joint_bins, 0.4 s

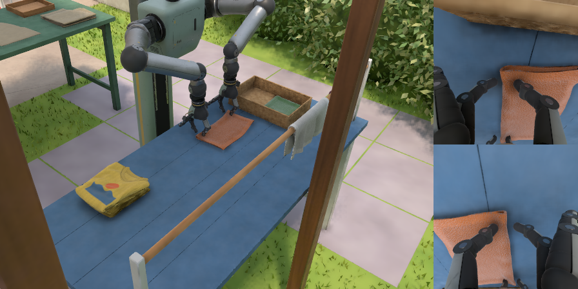R joints 105 53 -123 126 -65 -4 -20, 411 -243 807, 1 5 -100, -100 1 -1, 26, tips 0 -23 145, 23 98 133, 0 21 147, -23 102 129. L joints 106 5 -120 111 -55 4 13, 409 -20 806, 1 -5 -100, 100 0 1, 28, tips 0 23 145, 23 -103 129, 0 -22 147, -23 -103 129. Torso joints 665. Base. Camera 1360 -1441 1908, -46 65 -61, 80 60 3

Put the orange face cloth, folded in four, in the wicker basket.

128 129 128 130 127 129 129 85 128 122 128 128 128 128 128 133 128 128 128 128 127 128 129 129 128 130 129 85 128 132 128 128 128 128 128 123 128 128 128 128 128 128 128 128
